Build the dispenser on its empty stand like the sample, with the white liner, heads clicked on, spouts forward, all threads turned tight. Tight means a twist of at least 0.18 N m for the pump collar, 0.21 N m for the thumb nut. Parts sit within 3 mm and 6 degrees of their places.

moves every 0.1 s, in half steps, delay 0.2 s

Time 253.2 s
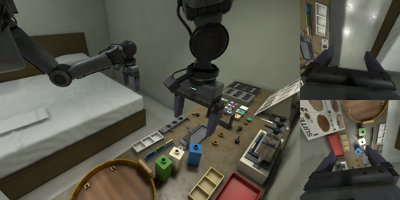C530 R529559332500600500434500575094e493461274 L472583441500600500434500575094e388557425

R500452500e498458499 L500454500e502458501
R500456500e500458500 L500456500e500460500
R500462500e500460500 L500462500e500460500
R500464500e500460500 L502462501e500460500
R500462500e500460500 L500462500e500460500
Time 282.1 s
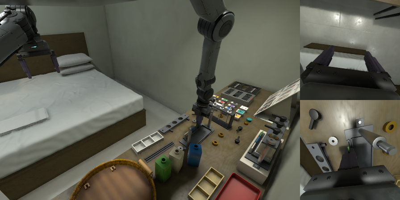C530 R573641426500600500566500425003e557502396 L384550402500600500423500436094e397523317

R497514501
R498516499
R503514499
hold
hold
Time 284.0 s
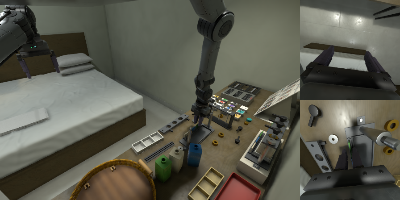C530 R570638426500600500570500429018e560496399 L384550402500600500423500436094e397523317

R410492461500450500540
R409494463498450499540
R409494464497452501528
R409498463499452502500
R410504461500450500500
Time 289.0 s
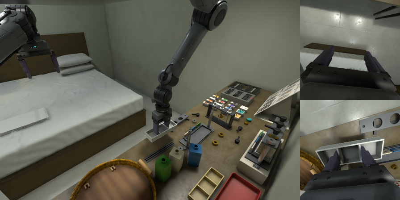C530 R520624400500600500579500561062e557490407 L384550402500600500423500436094e397523317

R582442515500496500500
R582444515
R584446516500498500500
R587452517500496500500
R590462516500496500500
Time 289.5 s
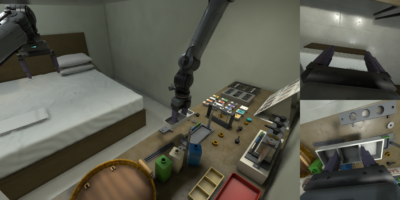C530 R541609403500600500578500563062e567468407 L384550402500600500423500436094e397523317

R594478517500496500500
R594494517
R572528513500498500500
R546562508
R523586502
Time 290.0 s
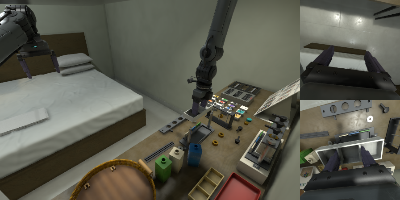C530 R566608408499600500575501566062e570461405 L384550402500600500423500436094e397523317

R513596500501498498500
R506600500e467602492
R504598501
R501586504
R503568499
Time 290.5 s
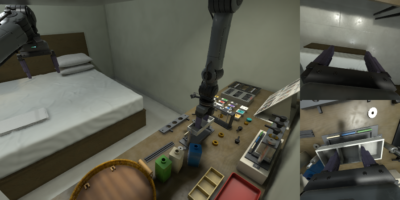C530 R569633409500600500575501566062e562488403 L384550402500600500423500436094e397523317

R502536501
R502510501
hold
hold
R501502498
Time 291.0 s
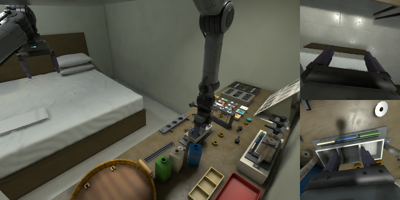C530 R569642409500600500575500566062e558498399 L384549402500600500423500436094e397523317

R503506499
R500512500
R500516500
R500516500
R500514500
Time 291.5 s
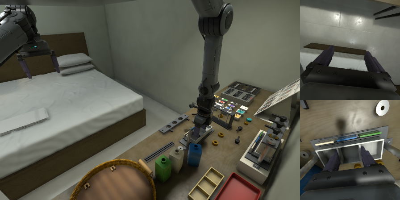C530 R569645408500600500575500566062e557500398 L384550402500600500423500436094e397523317

R500508500
hold
R500502500
hold
R500502500500500500512
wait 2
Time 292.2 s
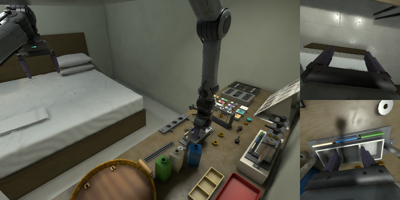C530 R570646408500600500575500566062e556503397 L384550402500600500423500436094e397523317

hold
hold
hold
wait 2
R499470497500504500500
R502442490500514500496
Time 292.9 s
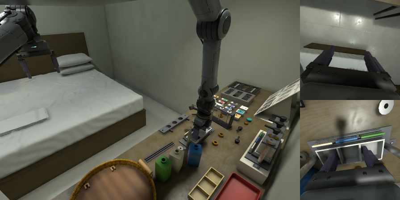C530 R570647408500600500575500566074e555503397 L384550402500600500423500436094e397523317

R509432476500536500500
R506440453499558502500
R504456444499568502500
R500468447500572500500
R498474448500574500500
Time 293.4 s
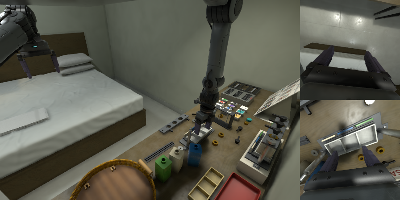C530 R571632401500600500592500538070e566486400 L384550402500600500423500436094e397523317

R495476449500572500500
R491478450500572500500
R487478453499574502500
R485480454499574502500
R480480455500572500500
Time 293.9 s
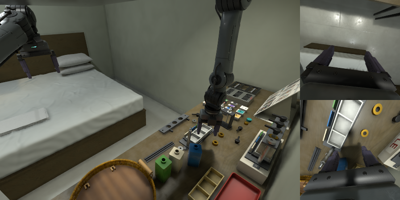C530 R569625387500600500595500469070e570480398 L384550402500600500423500436094e397523317

R475482457500572500500
R472482460500572500500
R469484461500572500500
R465488462500574500500
R461494462500574500500
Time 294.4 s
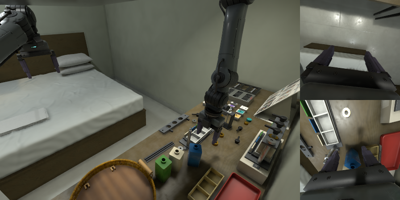C530 R562619374500600500546500411070e572477397 L384550402500600500423500436094e397523317

R457502465500572500500
R460508470500564500500e496522492
R465510474500554500500e494522493
R479508488499532502500
R493504495
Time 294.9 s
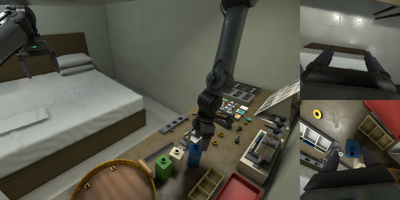C530 R551620365500600500483500401070e572482395 L384549402500600500423500436094e397523317

hold
hold
R498502506500500500500
R498508512
R497520508
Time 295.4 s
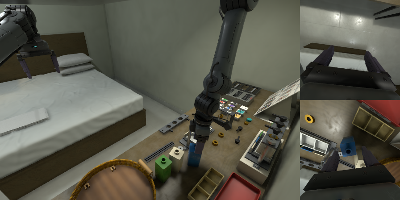C530 R550620364500600500479500402070e571483394 L384550402500600500423500436094e397523317

R499532502
R500538500
R500536500
R500524500
R500512500
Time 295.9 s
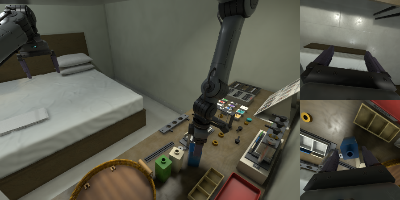C530 R550628366500600500479500402070e570489392 L384550402500600500423500436094e397523317

hold
R500502500
R500500500500500500460
R500500500500500500460
R500500500500500500460
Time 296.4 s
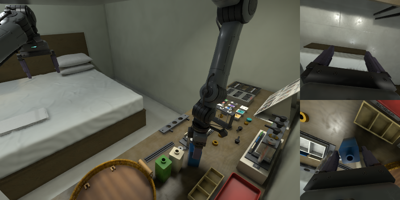C530 R550630366500600500479500402070e569491391 L384550402500600500423500436094e397523317

R500500500500500500460
R500500500500500500460
R500500500500500500490
R500500500500500500490
R500500500500500500490
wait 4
R514480509500492500500
R531462520500482500500
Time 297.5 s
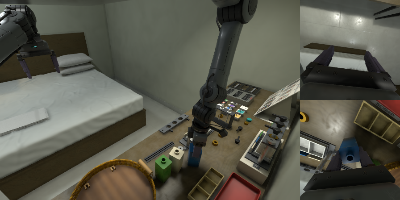C530 R550630366500600500480500402052e569491391 L384550402500600500423500436094e397523317

R552458538500470500500
R562462551500460500500
R561464565500454500500
R554470573500450500500
R543484582500448500500
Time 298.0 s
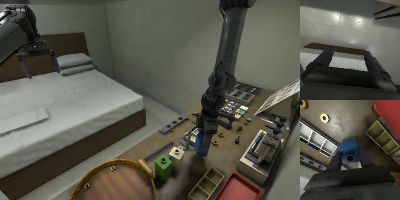C530 R563620377500600500510500401052e572477398 L384550402500600500423500436094e397523317

R530496588500446500500
R515500593501448498500
R505500591501452498500
R497508573500462500500
R492516550500476500500
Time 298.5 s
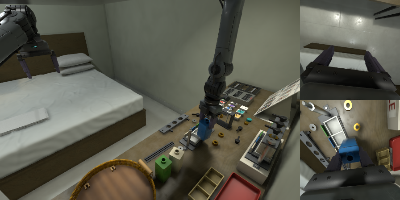C530 R570618402500600500557500418052e570472402 L384550402500600500423500436094e397523317

R493514525500488500500
hold
hold
hold
R501504498
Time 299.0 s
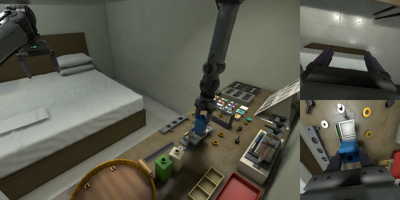C530 R569620409500600500566500425052e569475402 L384550402500600500423500436094e397523317

R500508500
R500516500
R500520500
R500524500
R500524500
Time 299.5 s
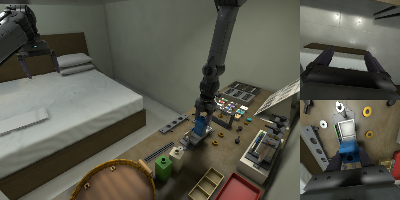C530 R569624408500600500566500425052e568478401 L384550402500600500423500436094e397523317

R500518500
R500512500
hold
hold
hold
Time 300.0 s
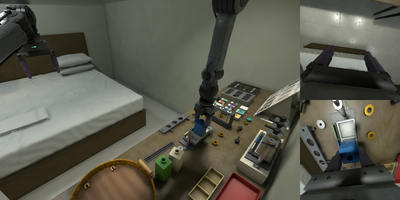C530 R569628408500600500566500425052e567482400 L384550402500600500423500436094e397523317

R500504500500500500514
hold
hold
hold
hold
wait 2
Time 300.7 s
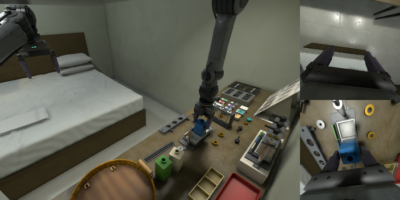C530 R569628408500600500566500425066e567483400 L384550402500600500423500436094e397523317

hold
R495472492500500500504
R485446482500498500500
R469446463501494498500
R447462436500492500500
R437476422499490502500
R436484424500490500500
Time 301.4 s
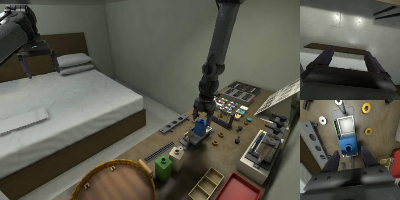C530 R562618400500600500569500427070e570472403 L384549402500600500423500436094e397523317

R435490423500490500500
R433496420499488502500
R433502420500490500500
R435508421500490500500
R433514420500490500500e489554483
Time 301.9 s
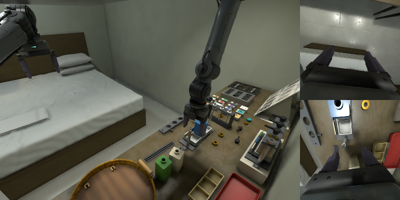C530 R544615378500600500576500435070e570476400 L384550402500600500423500436094e397523317

R436516424500490500500
R444518437499490502500
R460518447500492500500
R479512471
R493504491
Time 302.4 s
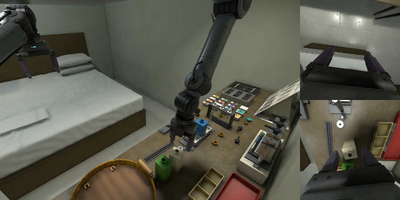C530 R529619360500600500581500442070e567491395 L384549402500600500423500436094e397523317

hold
R499500502
hold
hold
R500502506
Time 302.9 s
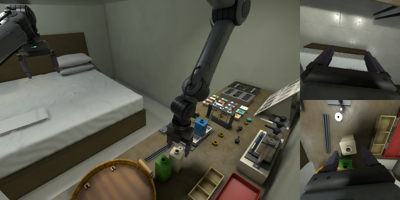C530 R527620358500600500582500442070e566492394 L384550402500600500423500436094e397523317

R498508510
R499520508
R499532502
R499538497
R500536500
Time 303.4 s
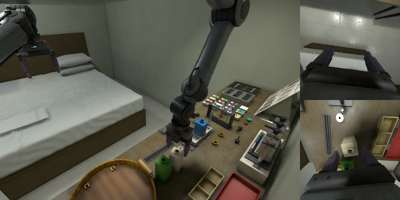C530 R527623359500600500582500442070e565495393 L384550402500600500423500436094e397523317

R500524500
R500512500
hold
hold
R500500500500502500460
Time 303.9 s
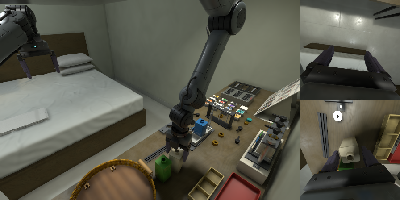C530 R527630359500600500582500442070e563499391 L384550402500600500423500436094e397523317

R500500500500502500460
R500500500500500500460
hold
R500500500500500500460
R500500500500500500490
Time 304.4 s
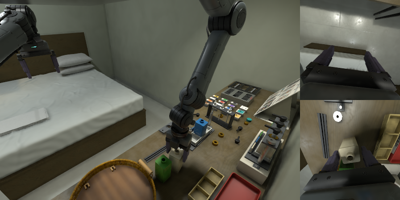C530 R527630359500600500581500442052e564499391 L384550402500600500423500436094e397523317

R500500500500500500490
R500500500500500500490
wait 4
R500470500
R500438500
R504416501
R502406501
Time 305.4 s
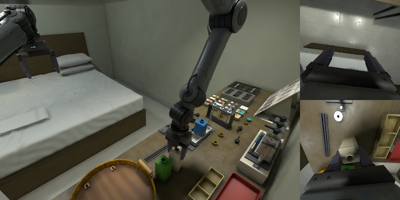C530 R527623359500600500581500442052e566494393 L384549402500600500423500436094e397523317

R509404512
R520408527500504500500
R538428548500508500500
R551448563499510502500
R556458574499512502500
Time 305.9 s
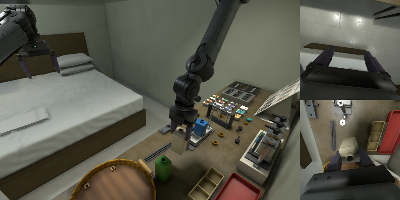C530 R532599365501600501579500439052e571471402 L384550402500600500423500436094e397523317

R559464577500514500500
R561474578500514500500
R563486578500512500500
R562494580500512500500
R560504575500512500500
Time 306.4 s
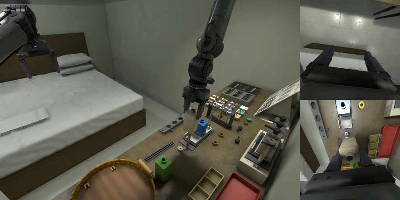C530 R549591386500600500571500430052e570450406 L384550402500600500423500436094e397523317

R544540554501510498500
R523578530
R505600508
R501600503
R500586500
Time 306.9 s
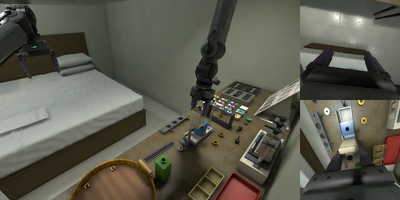C530 R558605399500600500566500425052e570461405 L384550402500600500423500436094e397523317

R500568500
R500538500
R500510500500500500500
hold
hold
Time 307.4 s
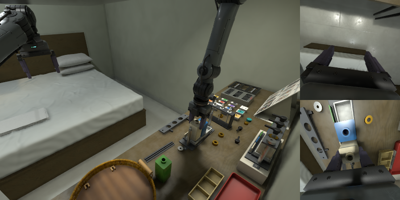C530 R559620399500600500566500425052e569475402 L384549402500600500423500436094e397523317

R498504499500502500500
R500508500
R500514500
R500520500
R500524500
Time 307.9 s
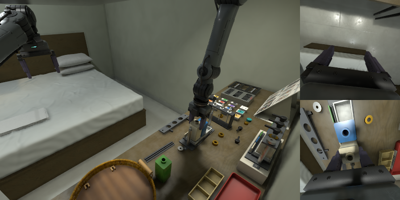C530 R559622399500600500566500425052e569477401 L384550402500600500423500436094e397523317

R500524500
R499518502
R499512502
hold
hold
